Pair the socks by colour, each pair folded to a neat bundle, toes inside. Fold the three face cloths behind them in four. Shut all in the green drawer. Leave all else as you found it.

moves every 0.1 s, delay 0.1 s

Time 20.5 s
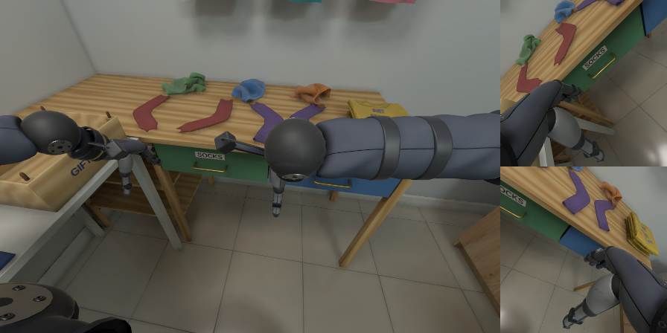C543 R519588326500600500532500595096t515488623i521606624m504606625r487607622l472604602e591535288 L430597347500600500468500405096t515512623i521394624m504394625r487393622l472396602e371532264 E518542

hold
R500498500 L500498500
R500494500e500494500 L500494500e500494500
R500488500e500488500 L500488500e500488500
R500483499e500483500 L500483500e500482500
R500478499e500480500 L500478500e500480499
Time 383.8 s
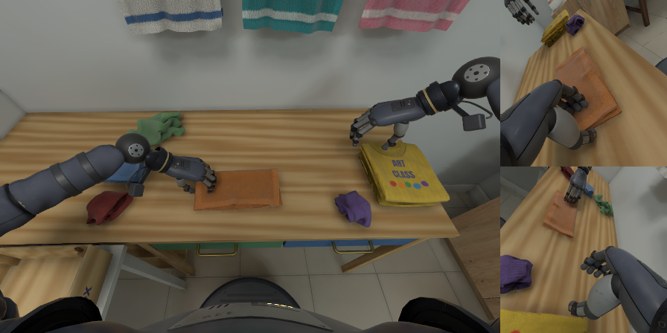C555 R583604342500600500403500525060t515509624i521584625m504584625r487584622l472587609e634557266 L463640328508600501401508494040t515481624i521426625m504426625r487425622l472423609e379585274 E500554

L500502500
L500502500
L500503500
hold
Li500499500
L500503500m499499500
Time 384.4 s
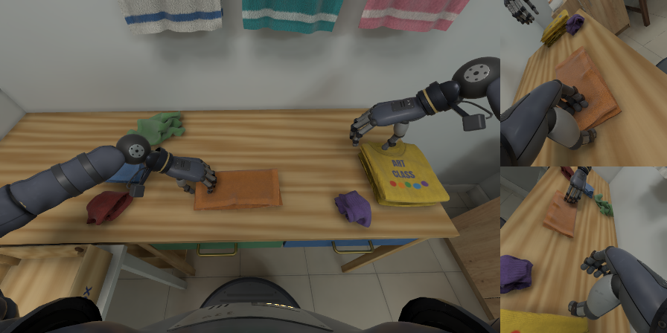C555 R583604342500600500403500525060t515509624i521584625m504584625r487584622l472587609e634557266 L463641328508600501401508494040t515481624i521426625m504426625r487425622l472423609e379585275 E500554

L500504500
Lt501500500
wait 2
Lt501495500i500504500m500504500r500505500l500505500
L502504500t500495500
L503504500i500505500m500504500r500505500l500505500
L503503500t500495500i500505500m500504500r500506500l500505500
L503503500i500505500m500504501l500505500
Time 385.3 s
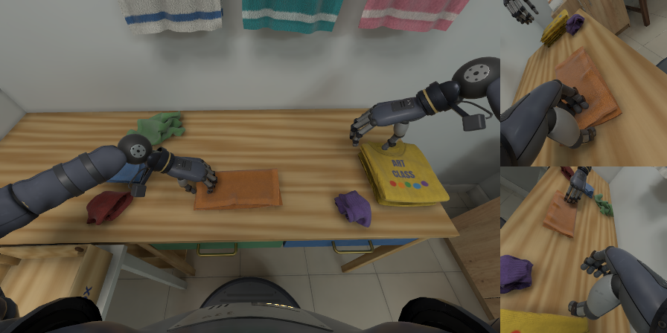C555 R583604342500600500403500525060t515509624i521584625m504584625r487584622l472587609e634557266 L464641328508600501401508494032t515477624i521431625m504431625r487432622l472430609e379586275 E500554

L503504500t500496500i500505500m500504501r500506500l500505500
L502503500t500495500i500505500m500504501r500506500l500505500
L502503500t500495500i500505500m500504500r500506500l500506500
L503504500t500495500i500505500m500505500r500506500l500506500
L503504500t500494500i500505500m500505500r500506500l500506500
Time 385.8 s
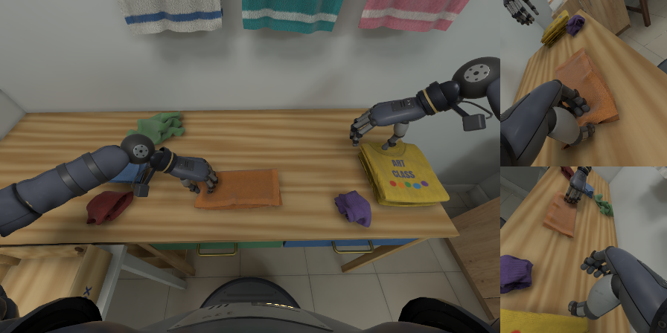C555 R583604342500600500403500525060t515509624i521584625m504584625r487584622l472587609e634557266 L466641328509600501401509494019t515471625i521438625m504438625r487441622l472439609e380586276 E500554

L502503500t500494500i500505500m500504501r500506499l500506500
L502503500t500494499i500505500m500504500r500506499l501506500
Lt500493499i500505500m500504500r500506500l501506500
L501504500t500493499i500505500m500504500r500505500l500506500
Lt500498500i500506500m500504501r501506500l500505500
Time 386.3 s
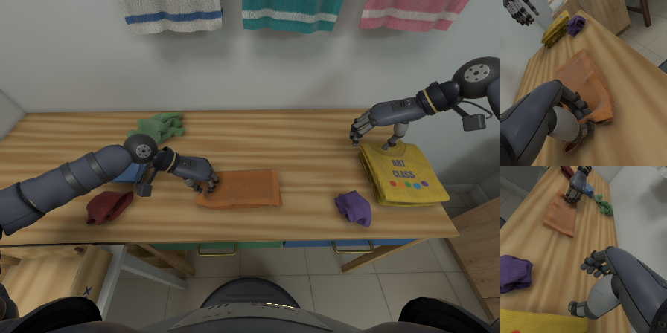C555 R583604342500600500403500525060t515509624i521584625m504584625r487584622l472587609e634557266 L467640328509600501401509494009t515468625i521444626m504444625r487449622l472448610e381587277 E500554

L500504500t500498499i500507499m500504500
L499504500i500502499m500505500
Li500500499m500505500
Lm500503500r500501499
Lt501483496i500508498m501502499
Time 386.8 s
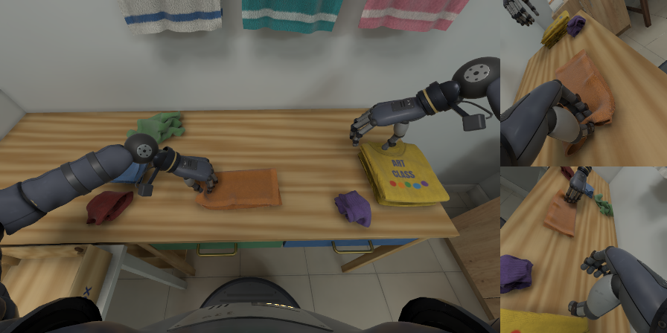C555 R583604342500600500403500525060t515509624i521584625m504584625r487584622l472587609e634557266 L467640329509600501401509494009t514471625i521447625m504448626r488453622l472451610e381587277 E500554

L498504500t503472491i499514495m501505497
Lt504465485i498518492m501507495
Li498517492m500508495
Lt504467486m500508496
L500500500500500500500
L501498500500500502500
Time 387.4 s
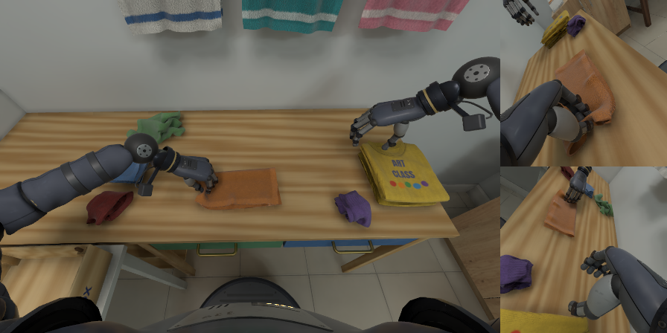C555 R583604342500600500403500525060t515509624i521584625m504584625r487584622l472587609e634557266 L467640329509600501401509494003t514466625i521448626m503447625r487452622l472451610e381587277 E500554

L502495500499500505500i498518492m501509496
L504489500498500507500
L506484501499500509500
L509483501499500510500
L511484501499500510500t504467485m501509496
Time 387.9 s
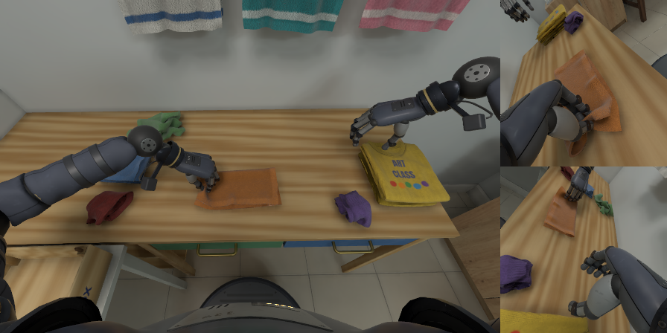C555 R583604342500600500403500525060t515509624i521584625m504584625r487584622l472587609e634557266 L469635328497600499400497494003t515466625i523449626m503448625r487452622l472451610e384585283 E500554

L512486501499500510500
L513489501499500510500
L514490501500500510500
L514490501500499510500
L514490501499499509500
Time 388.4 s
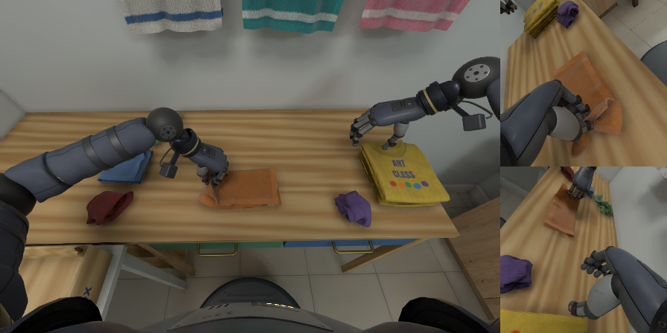C555 R583604342500600500403500525060t515509624i521584625m504584625r487584622l472587609e634557266 L475628329479598498402479494003t515467625i523450625m503449625r488453622l472451610e393582295 E500554

L514491501499500509500
L514492500499500510500
L515491500500500510500
L516492501500500510500
L516494501499500510500
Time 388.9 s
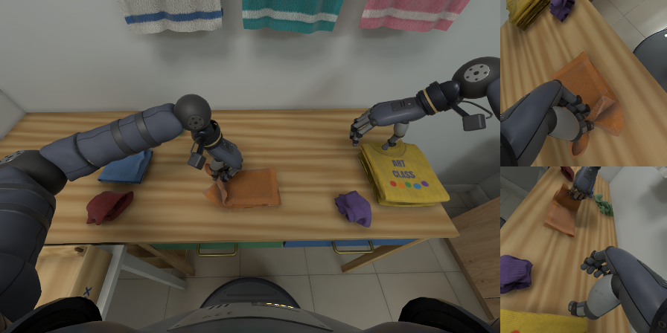C555 R583604342500600500403500525060t515509624i521584625m504584625r487584622l472587609e634557266 L482624329463593497408463493003t515467625i523450625m503449625r488453622l472451610e406579305 E500554

L517497501499500510500
L518498501499500510500t503466485
L519499501499500510500
L519499502500500510500
L518500501500500510500
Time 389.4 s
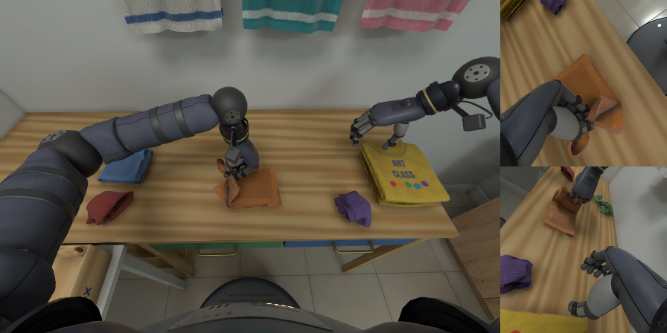C555 R583604342500600500403500525060t515509624i521584625m504584625r487584622l472587609e634557266 L491622330446584495416446494003t515467625i523450625m503449625r488453622l472451610e423576313 E500554

L518500501500500509500
L519501501499500509500i496517493
L520503501499500509500
L520505501499500510500t504465485m501508496
L520508501500500510500t504464484i497516492m501509496
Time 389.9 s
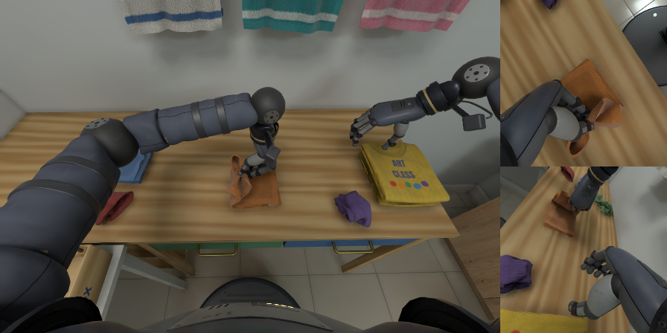C555 R583604342500600500403500525060t515509624i521584625m504584625r487584622l472587609e634557266 L501622330433574494427432495002t515468625i522452625m503449625r488453621l472451610e441574317 E500554

L521510501500501510500e537495501
L521511501500501509500i497517492e538492500
L522513502499500509500e540494497
L522516502499500509500
L519517501500500508500m502508497
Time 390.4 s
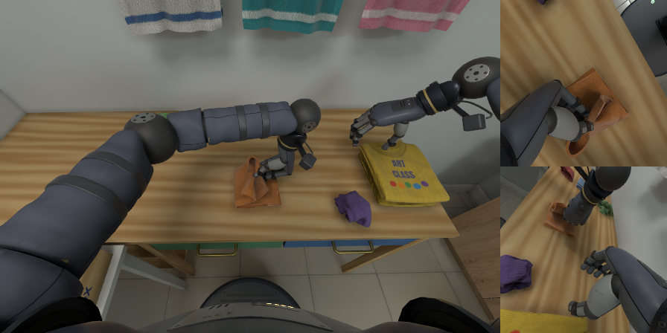C555 R583604342500600500403500525060t515509624i521584625m504584625r487584622l472587609e634557266 L512628331420560493440420496002t515468625i521452625m503450624r488453621l472451610e462572315 E500554

L516516501500500506500t504463484
L512514501500500504500
L509510501
L504506500
L501502500
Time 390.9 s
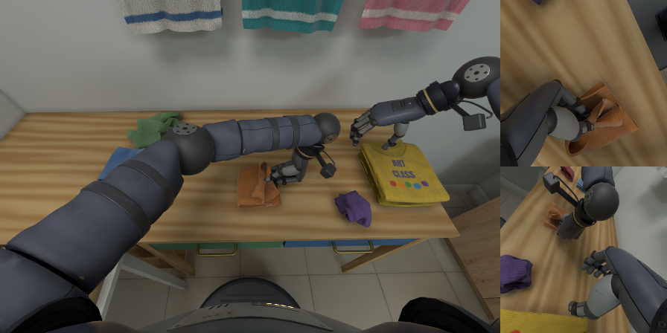C555 R583604342500600500403500525060t515509624i521584625m504584625r487584622l472587609e634557266 L518635332416553493447415496002t515468626i522452625m504450625r488453621l472451610e473574311 E500554

hold
hold
L500499500500500501500
hold
hold
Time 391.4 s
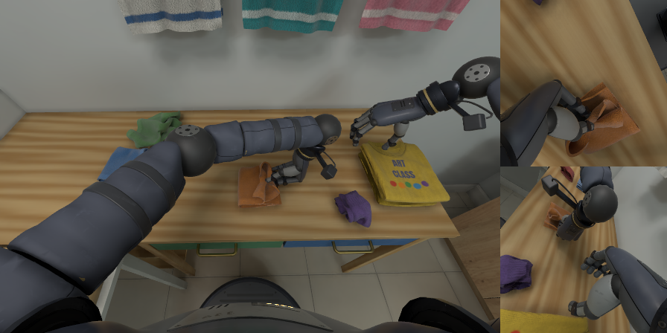C555 R583604342500600500403500525060t515509624i521584625m504584625r487584622l472587609e634557266 L518635332415553493448415496002t515468626i522452625m504450625r488453621l472451610e474574311 E500554

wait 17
Lt504463484
Lt503468488i498512494m500505497r500498500l499497500
Lt501484495i499498500m500496499r499490501l499492500
Lt500499498i500488500m500487500r500485501l499486500
Lt499504499i498486500r500489500l500484500
Lt500506499i499487499m500490500r501493499l501491500
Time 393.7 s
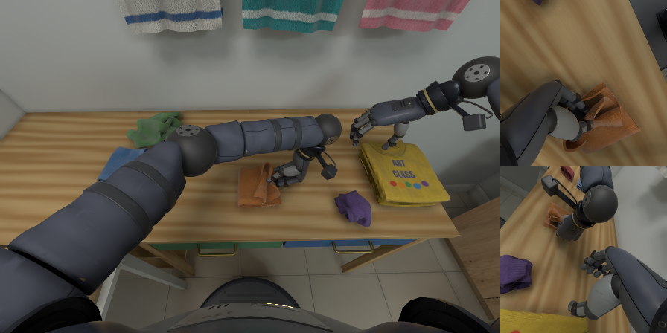C555 R583604342500600500403500525060t515509624i521584625m504584625r487584622l472587609e634557266 L518635332415553493448415496012t515467624i522441625m504439625r487440622l471438610e474574311 E500554

Lt500505500i499493500m500495500r500495500l501495500
Lt500502500i500499500m500498500
Lr500498500
Lm500499501
Lt500499500
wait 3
L507499500500500496500t500505500i500495500m500494500r500495500l500495500
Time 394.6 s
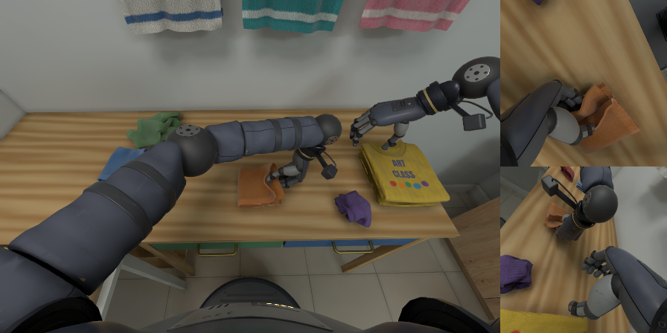C555 R583604342500600500403500525060t515509624i521584625m504584625r487584622l472587609e634557266 L518635332415553493448415496020t515471624i521435625m504435625r488435622l472433610e474574311 E500554

L514496500501501492500m500493500
L519491500501501488500
L520487501501500486500i500499500m500499500
L516483501501500485500m500501500
L511480500502500485500m500502500
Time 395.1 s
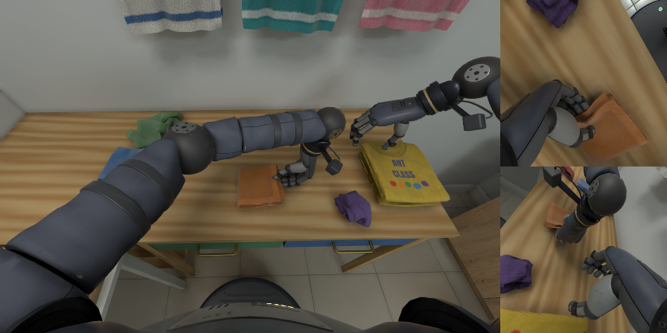C555 R583604342500600500403500525060t515509624i521584625m504584625r487584622l472587609e634557266 L527631332426567494433426495031t515475624i521431625m504429625r488430622l472428610e471573313 E500554

L505479501502499485500e475490510
L498478502501498486500e470485511
L487478504501497486500e461491510
L478479506502495486500e453501507
L472479507502494486500e449505503
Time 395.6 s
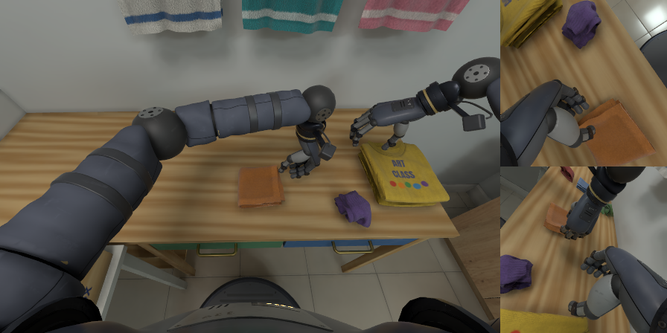C555 R583604342500600500403500525060t515509624i521584625m504584625r487584622l472587609e634558266 L527621333447585495416447491030t515475624i521431625m504431625r488430622l472428610e452569318 E500554

L469479508502494487500
L468479508502494487500
L468480508502494487500
L466482509502493487500
L463485510502493488500
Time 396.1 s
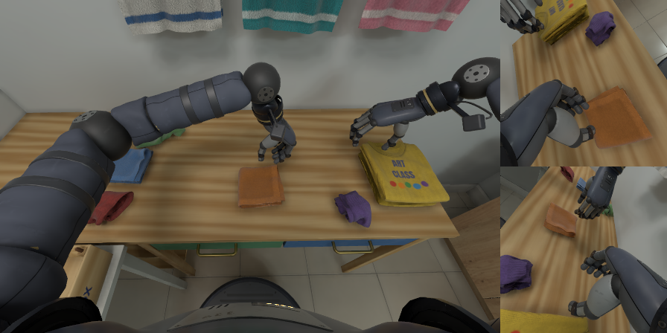C555 R583604342500600500403500525060t515509624i521584625m504584625r487584622l472587609e634557266 L511610338471595495407470479030t515475624i521431625m504431625r488430622l472428610e425571315 E500554

L461491511502492491500
L460497512502491494500
L459501514502490496500
L459503514502490497500
L459504514502491497500e467499480
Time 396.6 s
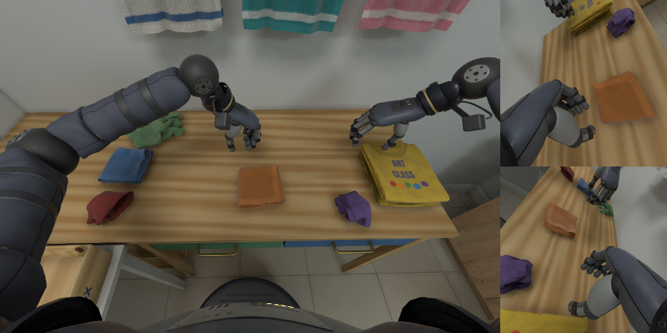C555 R583604342500600500403500525060t515509624i521584625m504584625r487584622l472587609e634557266 L491607344485599495409484463030t515475624i521431625m504431625r488430622l472428610e404574306 E500554

L459504513501491497500
L459504514501490497500
L460504514502490497500
L460504514502490497500
L459504513502491497500
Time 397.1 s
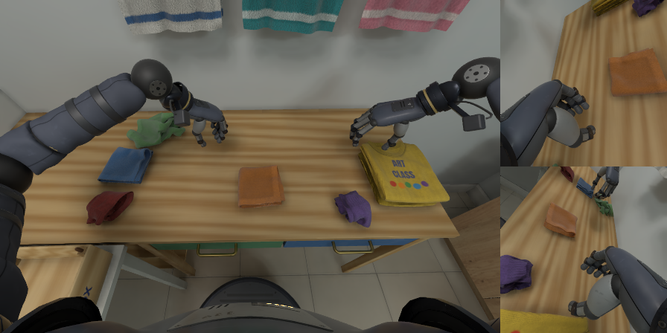C555 R583604342500600500403500525060t515509624i521584625m504584625r487584622l472587609e634557266 L470609352492600497416491447030t515475624i521431625m504431625r488430622l472428610e389574294 E500554

L459504513502491497500
L460504513502490497500
L463504513502491497500
L467503511502492497500
L474502509502494498500
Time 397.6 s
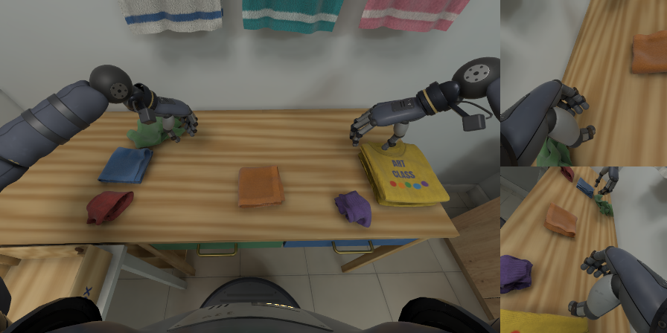C555 R583604342500600500403500525060t515509624i521584625m504584625r487584622l472587609e634557266 L449611359498600499426498433030t515475624i521431625m504431625r488430622l472428610e380573284 E500554

L482502506501496499500
L490501503500498499500
hold
hold
hold
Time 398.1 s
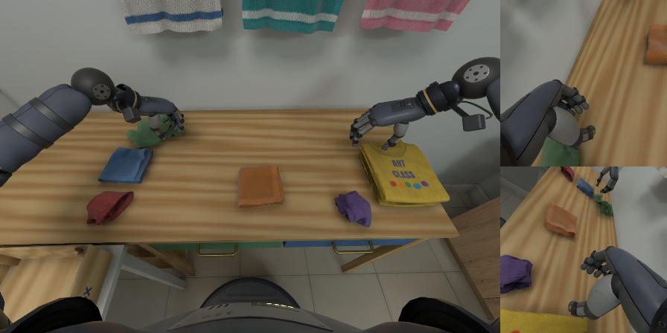C555 R583604342500600500403500525060t515509624i521584625m504584625r487584622l472587609e634557266 L442612361501600500429500429030t515475624i521431625m504431625r488430622l472428610e378573281 E500554

R490501498t500492500i500508500m500508500r500508500l501504500
R479503496500498500500
R468505495500496500500
R461506494500496500500l500503499
R457507493500496500500l499503499
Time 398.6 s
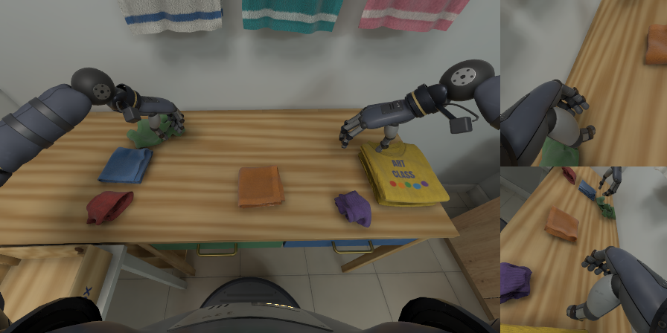C555 R573606341500600500402500522075t515502624i521592625m504592625r487592622l473591608e632559270 L442612361500600500429500429030t515475624i521431625m504431625r488430622l472428610e378573282 E500554

R457507493500496500500 L500500500
R457506493500496500500
R457506493500496500500e488502521
R457507493500496500500
R457506493500496501500
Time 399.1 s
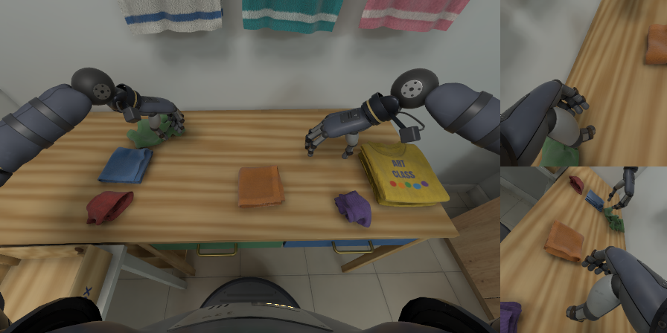C555 R550609337501600500401501515076t515501624i521592625m504592625r487592622l472594608e626561280 L442612361500600500429500429030t515475624i521431625m504431625r488430622l472428610e378573282 E500554

R457506492500496501500
R457507492500495500500r500501500
R457508493500495500500
R458509493500496500500e477505524
R460514493500496501500e478506521
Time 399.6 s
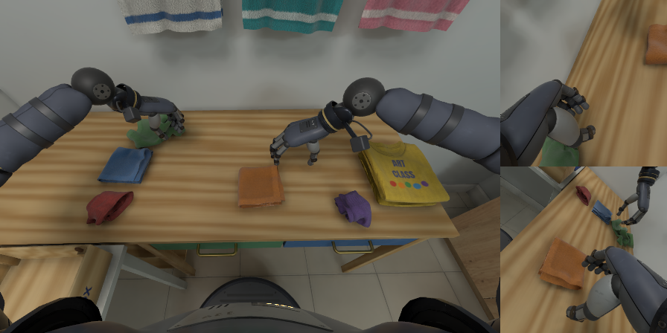C555 R526613334500600499400500506076t515501624i521592625m504592625r487593622l472594608e615565293 L443612361500600500429500429030t515475624i521431625m504431625r488430622l472428610e378573282 E500554

R464520493501496501500
R471525494501497500500
R477526495500498500500
R484522496
R489516497500499501500
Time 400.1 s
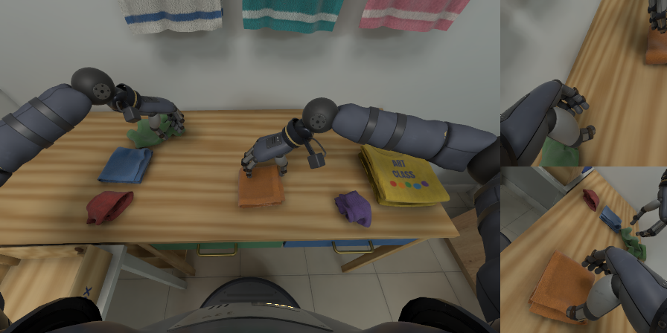C555 R510625330500600499400500501076t515501624i521592625m504592625r487593622l472594608e605571300 L443612361500600500429500429030t515475624i521431625m504431625r488430622l472428610e378573282 E500554

R495508498
R498503499
hold
hold
R500503500
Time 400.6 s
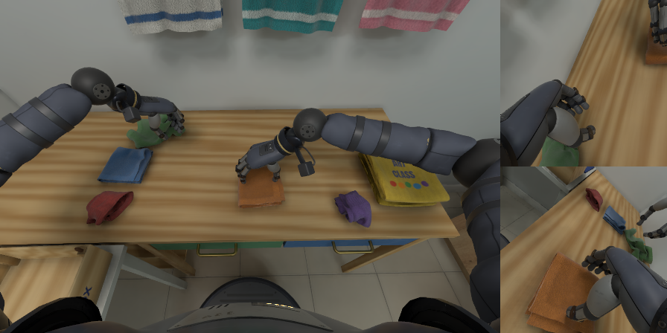C555 R508628330500600500400500500076t515501624i521592625m504592625r487593622l472594608e604573301 L443612361500600500429500429030t515475624i521431625m504431625r488430622l472428610e378573282 E500554

R500507500
R501512500
R501515500501500499500
R500515500
R499513500
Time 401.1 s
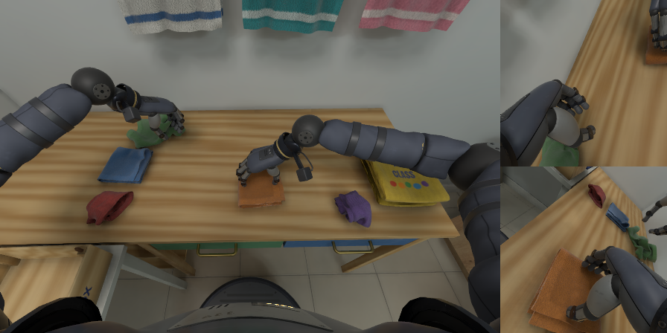C555 R508634330501600500400501500076t515501624i521592625m504592625r487593622l472594608e603576300 L442612361500600500429500429030t515475624i521431625m504431625r488430622l472428610e378573282 E500554

R500510500
R501508499500499500500
hold
hold
hold
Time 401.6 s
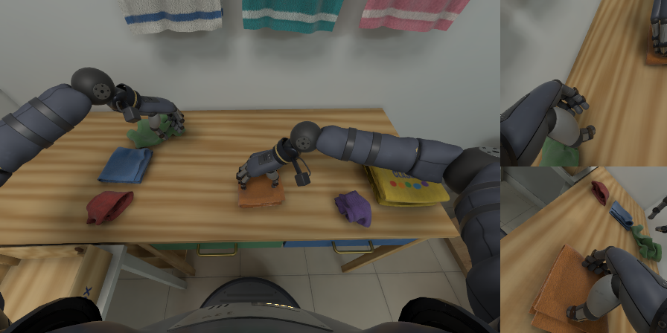C555 R508637330500600500400500499076t515501624i521592625m504592625r487593622l472594608e603577300 L443612361500600500429500429030t515475624i521431625m504431625r488430622l472428610e378573282 E500554

R500501500
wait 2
R505501502t501500501e502496500
R509501503m500500501
R514500505m500500501
R517500505i501500501
R519501506t500501500i500497501m500499500r500494500l500495502
R520501506t500505500i500495500m500498499
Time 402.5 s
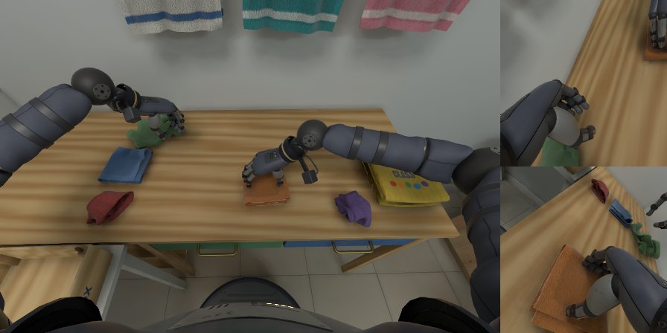C555 R514637332500600500400500499076t516502625i521593626m504593626r487593622l472594608e607576297 L443612361500600500429500429030t515475624i521431625m504431625r488430622l472428610e378573282 E500554

R520501506t500510500i500492500m500496499
R519501506t500511500i500493500m500496500r500498500
R519501507t500506500i500495500m500496500r500496500l500497500
R519501507i500496499m500495500r500494500l500494500
R519501506t499499499i500496500m500495500r500493500l500494500
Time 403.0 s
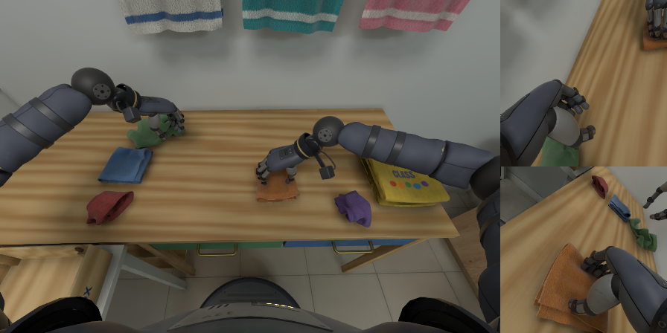C555 R524638335500600500400500499058t516513625i521584626m504588625r487585622l472586610e612575293 L443612361500600500429500429030t515475624i521431625m504431625r488430622l472428610e378573282 E500554

R519501506m500495500r500494500l500495500
R519501506i500497500r500495500l500496500
R519501506500501500500m500497500r500496500l500497500
R519501506i500498500m500497500r500497500l500497500e507495495
R519501506i500498500r500497500 Le499497500
